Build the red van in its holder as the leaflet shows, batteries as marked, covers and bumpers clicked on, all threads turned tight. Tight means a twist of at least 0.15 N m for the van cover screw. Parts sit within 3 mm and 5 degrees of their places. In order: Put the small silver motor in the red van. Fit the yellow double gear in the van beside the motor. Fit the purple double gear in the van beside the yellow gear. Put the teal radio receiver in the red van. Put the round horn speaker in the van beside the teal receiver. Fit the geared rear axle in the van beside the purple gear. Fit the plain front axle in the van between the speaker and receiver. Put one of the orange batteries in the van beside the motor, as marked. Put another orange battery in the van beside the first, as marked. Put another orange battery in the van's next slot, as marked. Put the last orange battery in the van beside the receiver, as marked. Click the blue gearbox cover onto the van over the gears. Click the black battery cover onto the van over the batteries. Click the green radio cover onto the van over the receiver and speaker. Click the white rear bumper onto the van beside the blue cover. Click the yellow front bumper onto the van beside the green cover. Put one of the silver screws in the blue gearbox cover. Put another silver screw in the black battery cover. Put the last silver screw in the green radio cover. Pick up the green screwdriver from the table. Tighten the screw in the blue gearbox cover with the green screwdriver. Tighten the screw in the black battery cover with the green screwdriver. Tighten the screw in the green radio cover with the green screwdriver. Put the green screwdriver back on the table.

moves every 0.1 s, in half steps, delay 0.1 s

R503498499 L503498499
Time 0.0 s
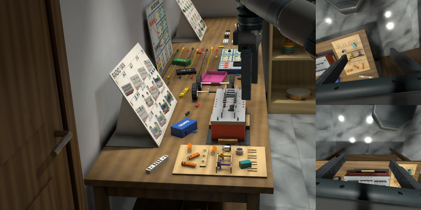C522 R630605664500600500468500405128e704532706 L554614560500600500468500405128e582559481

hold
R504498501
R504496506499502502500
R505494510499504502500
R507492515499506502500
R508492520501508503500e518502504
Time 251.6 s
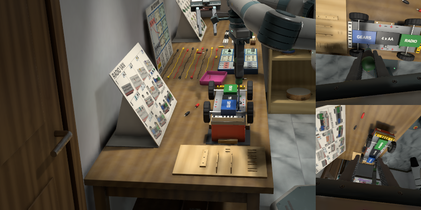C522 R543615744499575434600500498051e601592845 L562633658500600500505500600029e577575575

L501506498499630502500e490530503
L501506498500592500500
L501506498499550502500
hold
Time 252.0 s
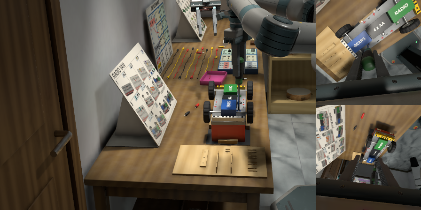C522 R543615744499575434600500498051e601592845 L562633658501600500566500575029e575580575

hold
hold
L501496498502496501500
L501486498502484501500
L501484498501446503500
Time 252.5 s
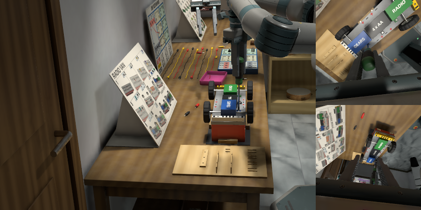C522 R543615744499575434600500498051e601592845 L562633658500600500568500573029e575580575

L501486498499408502500
L503494497499380502500e509470499
L503498499500370500500
L503498499500368500500
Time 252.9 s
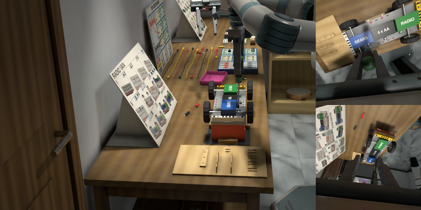C522 R543615744499575434600500498051e601592845 L562632658500600500530500595029e576577575

L503498499500368500500e509474499
L503498499500368500500
L503498499500366500500e511470500
L503498499500366500500
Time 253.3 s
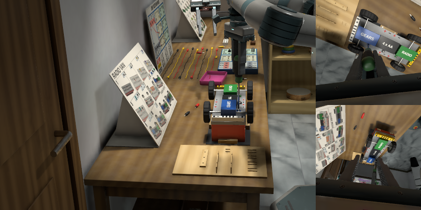C522 R543615744499575434600500498051e601592845 L562632658500600500454500589029e578571575

L503498499500366500500e513466500
L503498499500368500500
L503498499500368500500
L503498499500366500500e511470504
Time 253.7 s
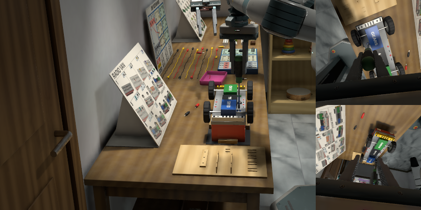C522 R543615744499575434600500498051e601592845 L562632658500600500407500538029e580566575

L503498499500366500500
L503498499500366500500
L502498501500368500500e512466507
L502498501500368500500
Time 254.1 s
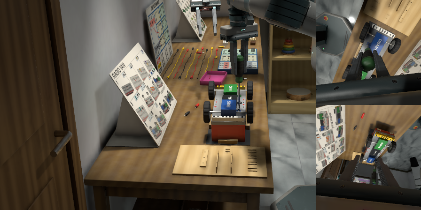C522 R543615744499575434600500498051e601592845 L562632658500600500413500451029e583561575

L502498501500368500500
L503496499500366500500e514466507
L501496498500366500500
L501498498502366501500
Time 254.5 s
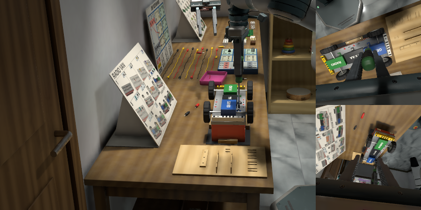C522 R543615744499575434600500498051e601592845 L562632658500600500473500404029e585554577

L503498499500368500500e515462512
L503498499500368500500
L503498499500374500500
L503504499499410502500
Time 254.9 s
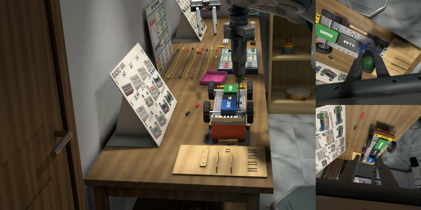C522 R543615744499575434600500498051e601592845 L562632658500600500550500414029e588548579

L503510499
L503512499
L501510498
L500506500502500501500
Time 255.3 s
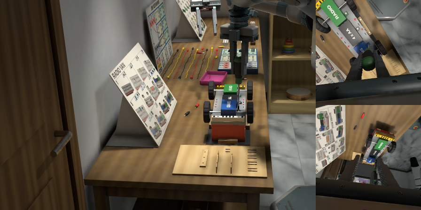C522 R543615744499575434600500498051e601592845 L562633658500600499580500440029e589545580

hold
hold
L500504500502544501500e493514495
L502506501502590501500
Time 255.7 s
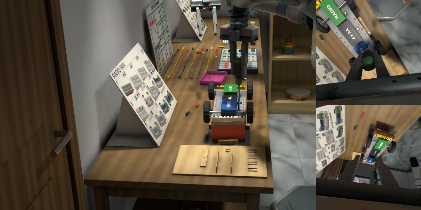C522 R543615744499575434600500498051e601592845 L562633658500600499580499440029e589545580

L502506501502624501500
L503506499504634501500e483546483
L501506498503636499500
L503506499503636499500
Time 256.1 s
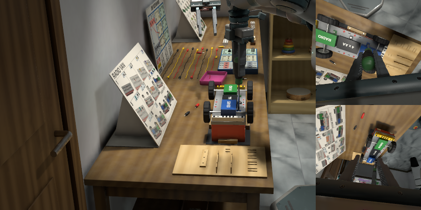C522 R543615744499575434600500498051e601592845 L562633658500600499523499403029e586550579

L503506499503638499500e483544487
L503506499503638499500
L503506499503638499500
L503506499502638501500e486540491
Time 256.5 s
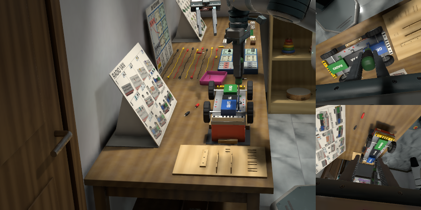C522 R543615744499575434600500498051e601592845 L562633658500600499454499411029e584556577

L503506499503638499500
L503506499501638498500
L503506499500636500500
L503506499500636500500e487536495
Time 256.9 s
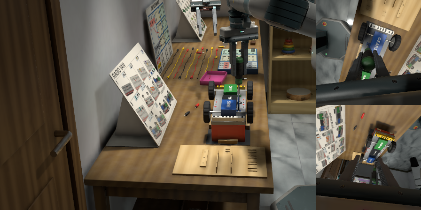C522 R543615744499575434600500498051e601592845 L562633658500600500402500481029e582562575

L503506497500638500500
L503506497500638500500
L503506497500638500500e486540497
L501506496500638500500
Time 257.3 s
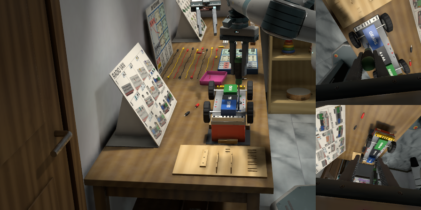C522 R543615744499575434600500498051e601592845 L562633658499600500418500558029e580568575

L501506496500638500500e489532500
L501506496500636500500
L501506498500636500500
L501506498499638502500e487536501
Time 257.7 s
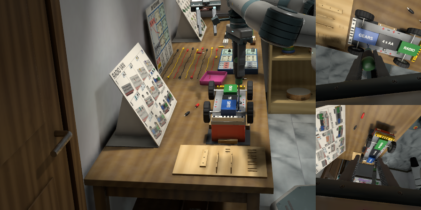C522 R543615744499575434600500498051e601592845 L562633658500600500485500599029e578573575

L501506498499638502500
L501506498499630502500e489532500
L501506498499592502500
L501506498500550500500
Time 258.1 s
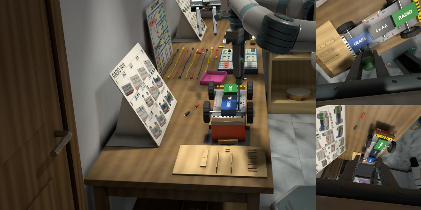C522 R543615744499575434600500498051e601592845 L562633658500600500559500581029e576578575

hold
hold
L501506498501502503500
hold
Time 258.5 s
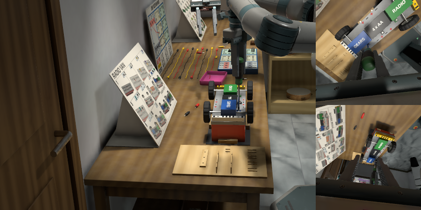C522 R543615744499575434600500498051e601592845 L562633658501600500569500572029e575579575

hold
L501496498501496503500
L501486498501484503500
L501484498499446502500e507476498
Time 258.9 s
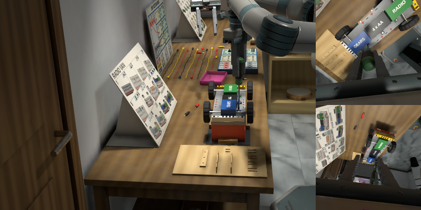C522 R543615744499575434600500498051e601592845 L562633658500600500569500573029e576579575

L501486498499408502500e509470499
L503494499500380500500e511468500
L503496499500370500500
L503498499500368500500
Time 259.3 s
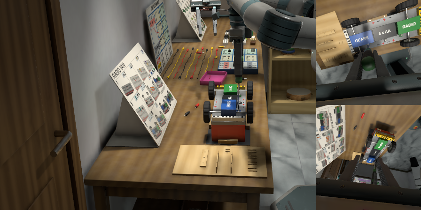C522 R543615744499575434600500498051e601592845 L562632658500600500521500598029e577575575

L503498499500368500500
L503498499500366500500e511470500
L503498499500366500500
L503498499500366500500
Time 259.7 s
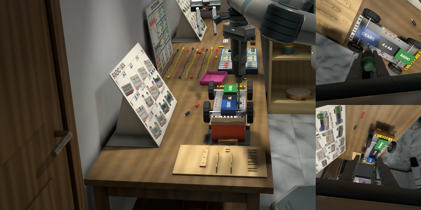C522 R543615744499575434600500498051e601592845 L562632658500600500445500583029e579570575

L503498499500368500500e510472502
L503498499500368500500
L503498499500368500500e511468504
L503498499500366500500
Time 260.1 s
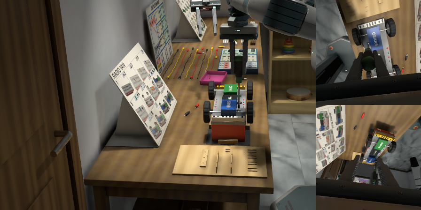C522 R543615744499575434600500498051e601592845 L562632658500600500402500519029e581565575

L503498499500366500500e512466507
L503498499500366500500
L503498499500368500500
L503498499500368500500e514464509
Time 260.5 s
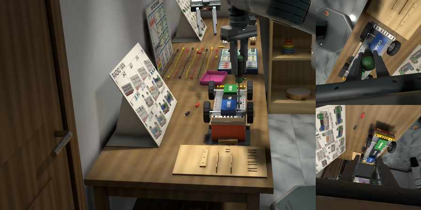C522 R543615744499575434600500498051e601592845 L562632658500600500418500443029e583559576

L503498499500366500500
L502496501500366500500
L502496501500366500500e515464512
L501498498500368500500
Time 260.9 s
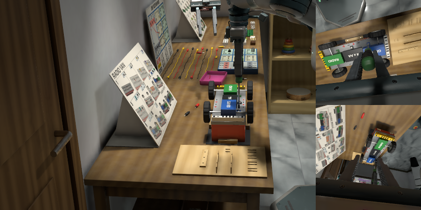C522 R543615744499575434600500498051e601592845 L562632658500600500484500401029e586552577

L501498498502368501500
L501498498502368501500e518460515
L503498499500374500500
L503504499500410500500
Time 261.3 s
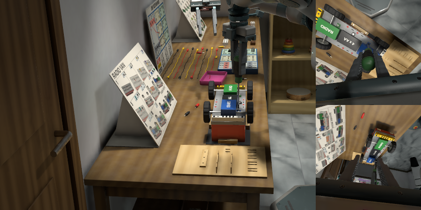C522 R543615744499575434600500498051e601592845 L562632658500600500550500414029e589546579

L503510499
L503512499
L503510499500496500500
hold
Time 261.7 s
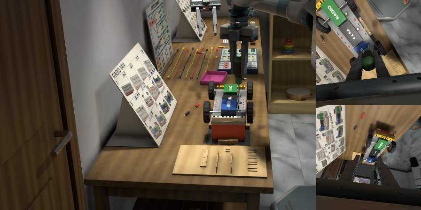C522 R543615744499575434600500498051e601592845 L562633658500600500580500440029e590542581

hold
hold
L501510498500536500500
L501512498500572500500
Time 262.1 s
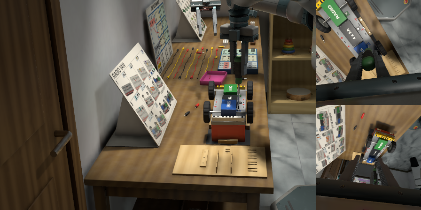C522 R543615744499575434600500498051e601592845 L562633658500600500580500440029e590542581

L501512496500600500500e481538487
L501512496502608501500e483538487
L503512497502610501500
L503512497500604500500
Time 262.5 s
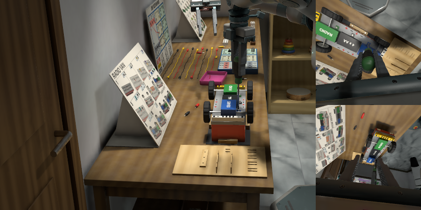C522 R543615744499575434600500498051e601592845 L562633658499600500537500407029e588546579

L503512497500574500500
hold
L503512497501514498500
hold
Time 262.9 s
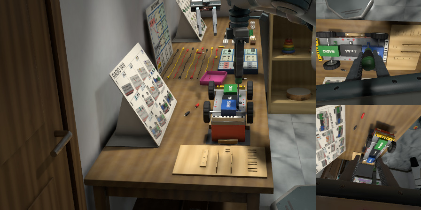C522 R543615744499575434600500498051e601592845 L562633658499600500498500400029e587551578

hold
L503512497501516498500
L503512497501532498500
L503512497501542498500
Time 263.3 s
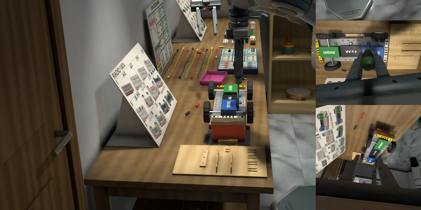C522 R543615744499575434600500498051e601592845 L562633658499600500494500400029e587551577

L503512497500544500500
L503512497498544499500e489516500
L503512497498546499500e489516500
L503512497499546497500e489516500
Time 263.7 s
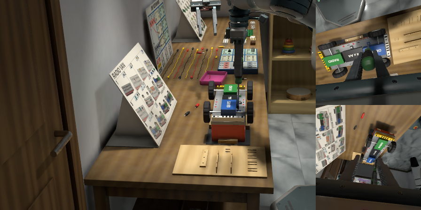C522 R543615744499575434600500498051e601592845 L562633658499600500469500405029e586553577

L503512497501546498500e490520498
L503512497501544498500e490520498
L505512498501544498500e490520498
L505512498500546500500
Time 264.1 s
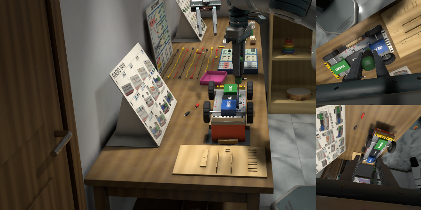C522 R543615744499575434600500498051e601592845 L562633658499600500448500414029e585555576

L505512498500546500500
L503512497499546497500
L503512497499544497500
L503512497499546497500
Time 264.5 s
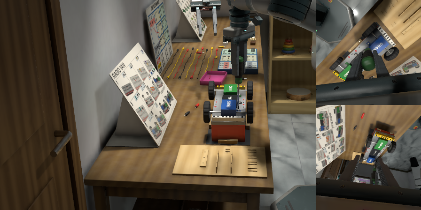C522 R543615744499575434600500498051e601592845 L562633658499600500426499433029e584557576

L504512495501546498500
L504512495501546498500
L504512495501544498500e494516500
L503512497498544499500
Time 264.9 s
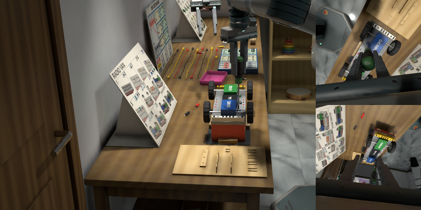C522 R543615744499575434600500498051e601592845 L562633658499600501411500454029e583559575

L503512497498546499500
L503512497498546499500
L503512497498546499500
L504512495498544499500
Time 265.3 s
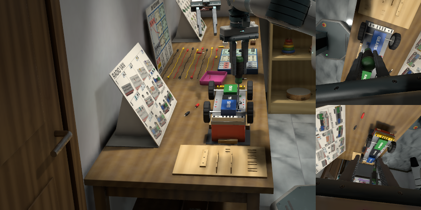C522 R543615744499575434600500498051e601592845 L562633658499600500402499478029e583561575

L504512495498546499500
L504512495499546497500
L503512497499546497500e492516499
L503512497499544497500e491516501
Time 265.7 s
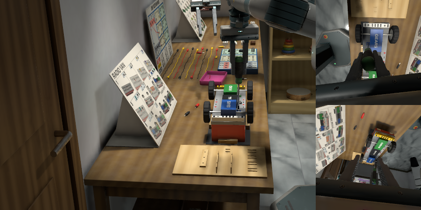C522 R543615744499575434600500498051e601592845 L562633658499600500400499504029e582563575

L503508499501544498500e494514498
L503508497500544500500e494516498
L503508497500546500500e494516498
L503508497500546500500
